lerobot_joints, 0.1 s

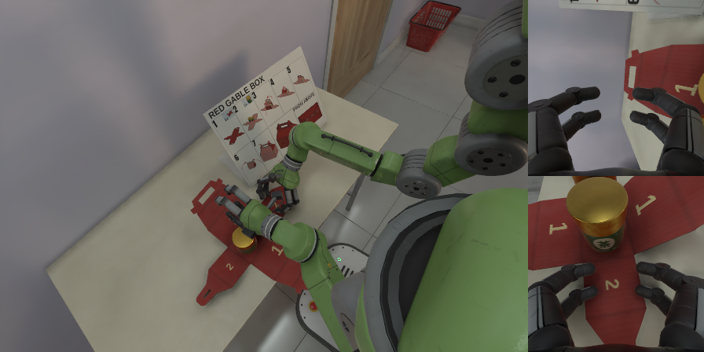R joints -6 -19 27 87 70 -102 46, 414 -4 18, 10 63 -77, 99 -14 1, 52, tips 19 -34 133, 18 34 133, -18 35 134, -18 -34 133. L joints -29 -49 34 108 -47 -40 70, 472 112 172, 97 0 -26, -26 0 -97, 40, tips 19 28 130, 18 -28 130, -18 -28 130, -18 28 130. Torso joints 753. Base. Camera 162 263 791, 37 -37 -85, -81 -57 -10
{"right_j1.pos": -6.4, "right_j2.pos": -19.1, "right_j3.pos": 27.0, "right_j4.pos": 87.2, "right_j5.pos": 70.1, "right_j6.pos": -101.7, "right_j7.pos": 46.0, "right_grip.pos": 41, "right_thumb_x.pos": 18.6, "right_thumb_y.pos": -33.8, "right_thumb_z.pos": 133.1, "right_index_x.pos": 18.4, "right_index_y.pos": 33.9, "right_index_z.pos": 133.2, "right_middle_x.pos": -18.4, "right_middle_y.pos": 35.1, "right_middle_z.pos": 133.7, "right_ring_x.pos": -18.4, "right_ring_y.pos": -34.3, "right_ring_z.pos": 133.2, "left_j1.pos": -29.5, "left_j2.pos": -48.7, "left_j3.pos": 33.6, "left_j4.pos": 108.3, "left_j5.pos": -46.9, "left_j6.pos": -39.7, "left_j7.pos": 70.4, "left_grip.pos": 32, "left_thumb_x.pos": 18.7, "left_thumb_y.pos": 27.8, "left_thumb_z.pos": 130.5, "left_index_x.pos": 18.4, "left_index_y.pos": -28.1, "left_index_z.pos": 130.1, "left_middle_x.pos": -18.4, "left_middle_y.pos": -28.2, "left_middle_z.pos": 130.3, "left_ring_x.pos": -18.4, "left_ring_y.pos": 27.9, "left_ring_z.pos": 130.5, "t1.pos": 753.4, "forward.pos": 0.0, "left.pos": 0.0, "turn_left.pos": 0.0}

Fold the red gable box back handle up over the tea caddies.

{"right_j1.pos": -6.4, "right_j2.pos": -19.1, "right_j3.pos": 26.9, "right_j4.pos": 87.1, "right_j5.pos": 70.2, "right_j6.pos": -101.7, "right_j7.pos": 45.9, "right_grip.pos": 41, "right_thumb_x.pos": 18.5, "right_thumb_y.pos": -34.2, "right_thumb_z.pos": 132.7, "right_index_x.pos": 18.4, "right_index_y.pos": 33.8, "right_index_z.pos": 132.8, "right_middle_x.pos": -18.4, "right_middle_y.pos": 37.9, "right_middle_z.pos": 133.7, "right_ring_x.pos": -18.4, "right_ring_y.pos": -37.3, "right_ring_z.pos": 134.3, "left_j1.pos": -28.1, "left_j2.pos": -50.1, "left_j3.pos": 37.9, "left_j4.pos": 107.4, "left_j5.pos": -38.1, "left_j6.pos": -41.9, "left_j7.pos": 63.0, "left_grip.pos": 32, "left_thumb_x.pos": 18.7, "left_thumb_y.pos": 28.5, "left_thumb_z.pos": 130.6, "left_index_x.pos": 18.4, "left_index_y.pos": -27.9, "left_index_z.pos": 130.0, "left_middle_x.pos": -18.4, "left_middle_y.pos": -28.0, "left_middle_z.pos": 130.2, "left_ring_x.pos": -18.4, "left_ring_y.pos": 28.1, "left_ring_z.pos": 130.5, "t1.pos": 753.2, "forward.pos": 0.1, "left.pos": 0.0, "turn_left.pos": 0.0}
